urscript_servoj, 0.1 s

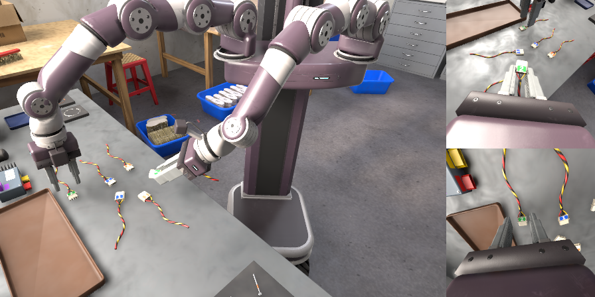R joints 48 78 -4 52 0 51 -89, 445 -612 43, 4 -4 -100, -66 75 -5, 38. L joints -43 77 4 55 91 36 57, 450 -359 81, 1 -82 -58, -100 0 -1, 22. Torso joints 733. Camera 967 -195 542, -81 -3 -59, -4 100 1
servoj([0.8343, 1.3614, -0.0707, 0.9099, 0.0073, 0.8843, -1.5596]) # right
rq_move(153) # right
servoj([-0.7546, 1.3441, 0.0741, 0.9554, 1.5885, 0.6319, 0.9943]) # left
rq_move(194) # left
set_torso([0.733])

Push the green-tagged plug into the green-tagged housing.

servoj([0.8345, 1.4086, -0.0694, 0.8713, 0.0075, 0.8745, -1.5602]) # right
rq_move(254) # left
